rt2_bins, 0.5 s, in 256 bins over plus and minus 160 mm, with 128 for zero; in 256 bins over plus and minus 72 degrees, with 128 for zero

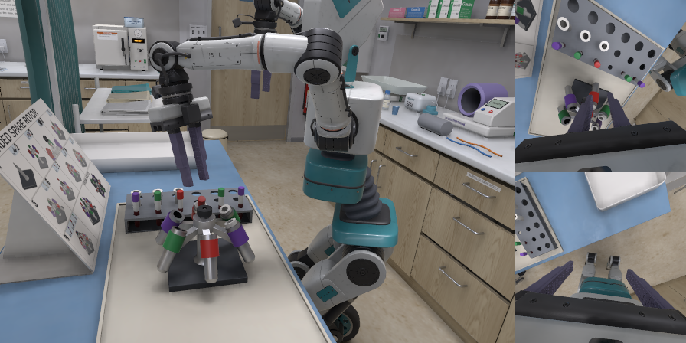R 299 57 281, 0 0 -100, 0 -100 0, 128. L 325 504 157, -25 6 -97, -44 -90 6, 34. Base. Camera 13 1221 486, 22 -90 -37, -96 -26 6

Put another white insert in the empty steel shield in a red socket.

0 128 128 128 128 128 128 0 179 79 110 123 109 99 187 128 128 128
